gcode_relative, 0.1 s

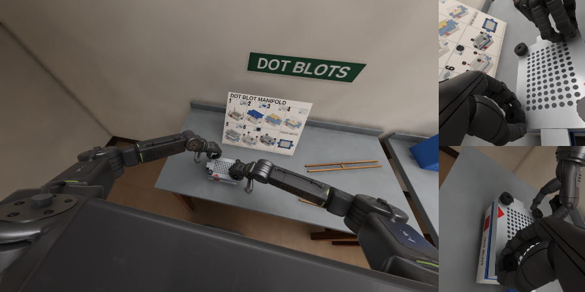R 398 0 77, -1 -1 -100, 44 90 -2, 17, tips 11 24 104, 20 52 105, 5 55 105, -8 34 51, -17 33 46. L 482 128 77, 0 2 -100, -54 84 1, 18, tips 12 -26 104, 20 -56 105, 5 -57 105, -9 -33 52, -18 -33 47. Base. Camera 123 16 748, 54 12 -83, 22 -98 0

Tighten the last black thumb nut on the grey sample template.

T1 G91 G1 X0.0 Y0.0 Z0.0 A0.0 B-0.1 C-10.5 S2.4
T2 G91 G1 X0.4 Y-0.3 Z0.4 A-0.1 B-0.1 C-10.3 S3.6
T2 M100 (thumb) 0.1 -1.3 -0.5
T2 M100 (index) -0.3 1.0 -0.6
T2 M100 (ring) 0.0 0.1 -1.2
